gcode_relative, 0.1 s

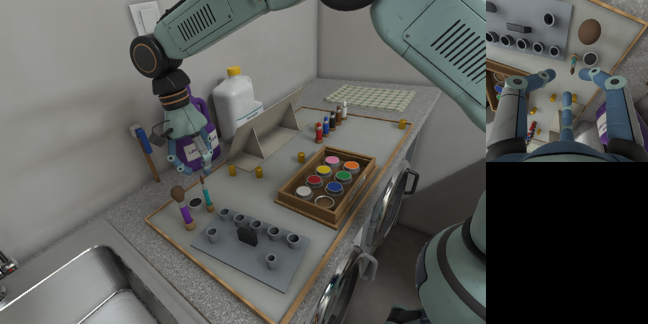R 532 194 156, -12 -1 -99, 97 -21 -12, 42, tips 0 -29 147, 26 15 147, -25 15 146. Base. Camera 96 469 475, 61 -58 -55, -75 -65 -15

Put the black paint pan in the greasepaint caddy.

G91 G1 X11.4 Y4.6 Z-10.1 A-0.4 B0.3 C-2.4 S42.1
